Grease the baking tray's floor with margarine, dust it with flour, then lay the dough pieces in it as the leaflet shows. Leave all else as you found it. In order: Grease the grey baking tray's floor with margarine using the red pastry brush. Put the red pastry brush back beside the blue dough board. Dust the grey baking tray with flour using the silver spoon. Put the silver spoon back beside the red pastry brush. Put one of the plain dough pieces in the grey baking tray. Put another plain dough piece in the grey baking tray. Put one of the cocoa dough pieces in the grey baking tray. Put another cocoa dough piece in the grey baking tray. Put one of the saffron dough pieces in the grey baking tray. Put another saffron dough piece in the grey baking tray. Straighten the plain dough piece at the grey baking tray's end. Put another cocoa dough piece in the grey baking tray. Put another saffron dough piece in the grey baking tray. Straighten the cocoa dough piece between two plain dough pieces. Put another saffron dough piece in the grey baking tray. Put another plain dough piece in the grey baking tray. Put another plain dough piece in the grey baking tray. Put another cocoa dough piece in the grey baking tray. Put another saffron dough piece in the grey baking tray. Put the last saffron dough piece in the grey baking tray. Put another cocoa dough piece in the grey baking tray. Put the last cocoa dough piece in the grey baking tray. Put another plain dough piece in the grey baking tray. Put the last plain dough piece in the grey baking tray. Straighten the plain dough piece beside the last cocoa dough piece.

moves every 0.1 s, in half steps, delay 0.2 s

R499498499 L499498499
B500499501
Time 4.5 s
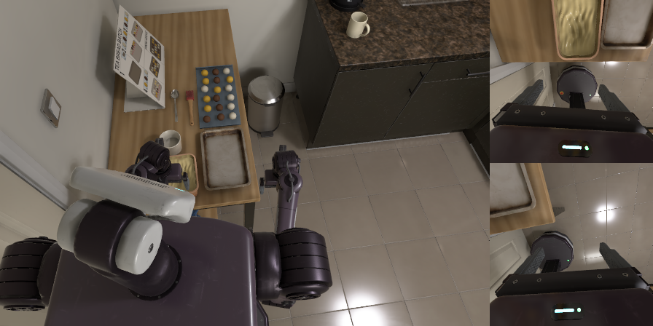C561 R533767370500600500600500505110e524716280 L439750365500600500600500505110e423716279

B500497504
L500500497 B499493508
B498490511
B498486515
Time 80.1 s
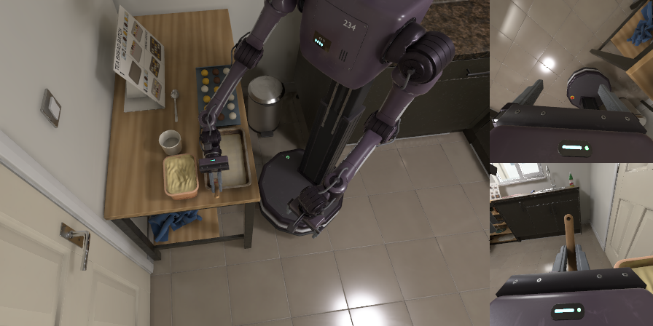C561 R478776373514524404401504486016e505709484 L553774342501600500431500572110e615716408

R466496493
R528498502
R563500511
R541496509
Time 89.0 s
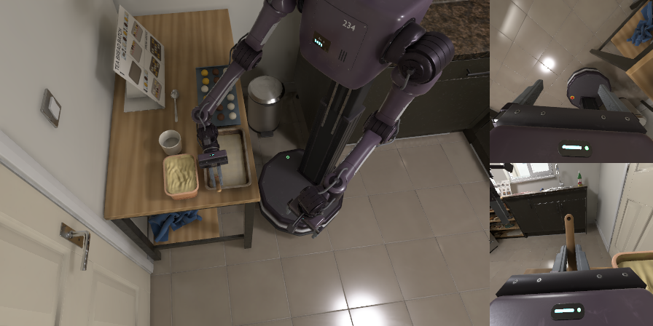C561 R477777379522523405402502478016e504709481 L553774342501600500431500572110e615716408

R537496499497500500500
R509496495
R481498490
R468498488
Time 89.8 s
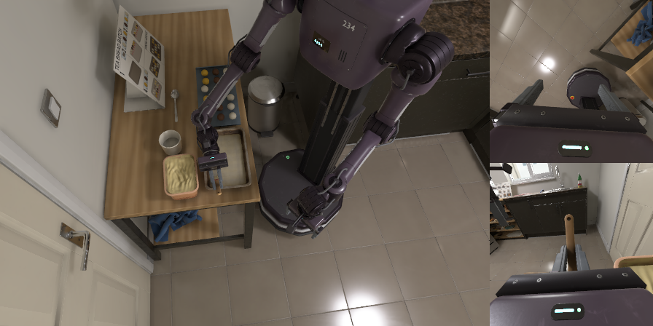C561 R477777376522522405403503478016e503708478 L553774342501600500431500572110e615716407

R536496492
R509498495
R479498495
R468498494497500500500
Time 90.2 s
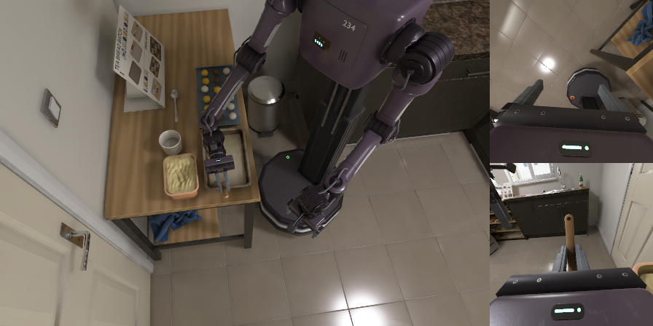C561 R484777374522521405403503478016e507710479 L553774342500600500431500572110e615716408

R472498496e460470453
R496498501e488488478
R524496506
R539496508
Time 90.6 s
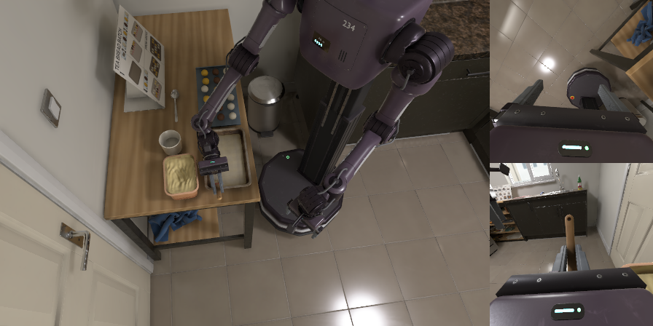C561 R478777372522520405402503478016e501706472 L553774342501600500431500572110e615716407

R535496506
R508496500497500500500
R480496496
R466498493
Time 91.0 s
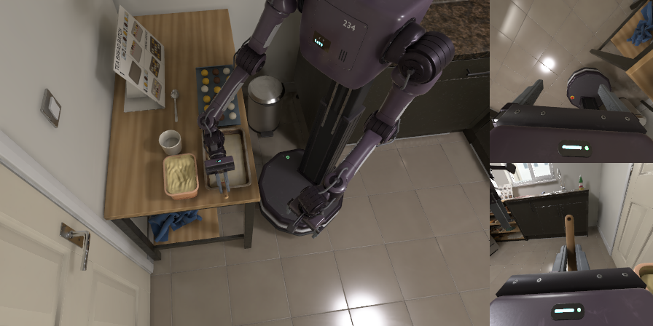C561 R484777373522520405403502478016e507710477 L553774343500600500431500572110e615716408

R471498494
R496496501500500500500
R525496507
R539496508497500500500
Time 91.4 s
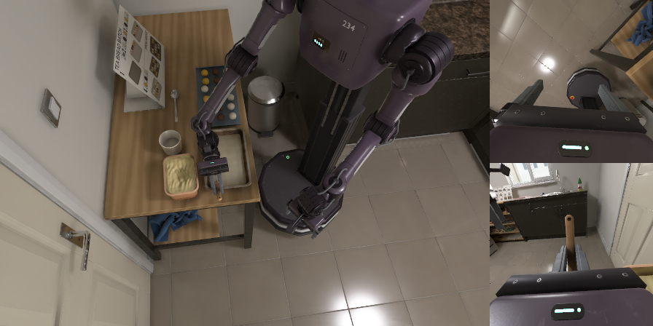C561 R478777371522520404402502478016e500705470 L553774342501600500431500572110e615716407

R534496507
R508496500
R482498495
R468498494
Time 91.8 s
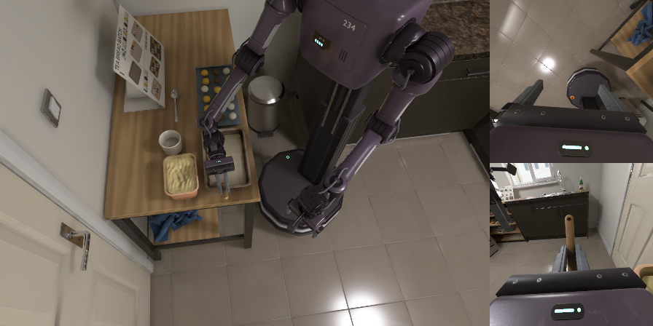C561 R484777373522518404403502478016e506709475 L553774343500600500431500572110e615716408

R468498497
R496496501499500501500
R525496507
R539496508497500500500
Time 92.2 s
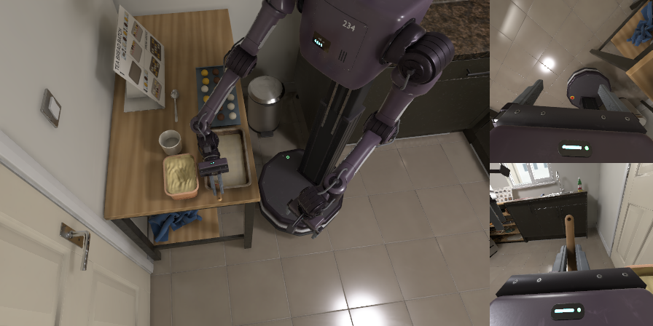C561 R478777371522518404402503478016e499703467 L553774342501600500431500572110e615716407

R534494507
R510496502
R483496496499500499500
R472496493
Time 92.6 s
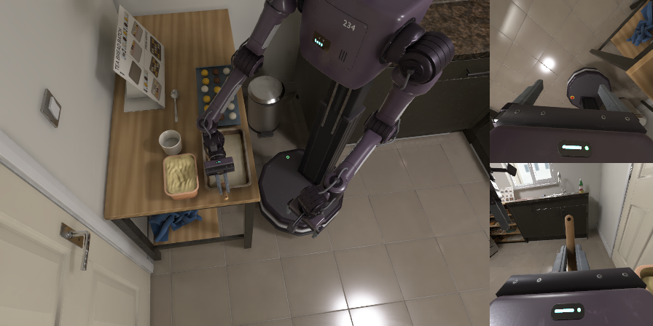C561 R484777372522517404403502478016e505708473 L553774343500600500431500572110e615716408

R472498496
R483498502
hold
hold
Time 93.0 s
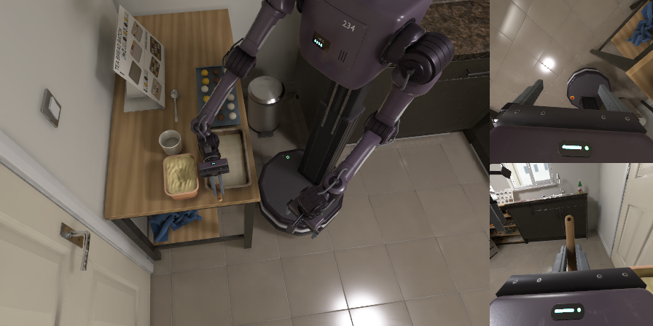C561 R478777370522517404403503478016e498702465 L553774342501600500431500572110e615716407

hold
hold
hold
R504494502
